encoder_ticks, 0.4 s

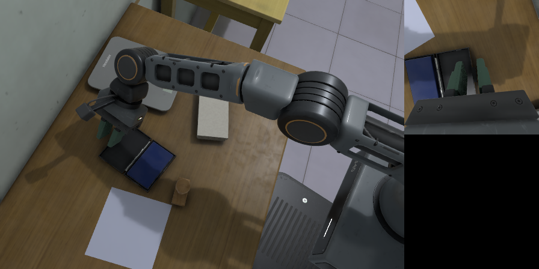R joints -9 80 33 40 65 84, 694 214 41, 3 59 -81, 100 -3 1, 21. Torso joints 486. Camera 445 394 733, 10 -40 -91, -84 -53 14
1942,2956,2427,2498,2784,3008,21,486

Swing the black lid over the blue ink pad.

1942,3000,2378,2497,2790,3005,21,486
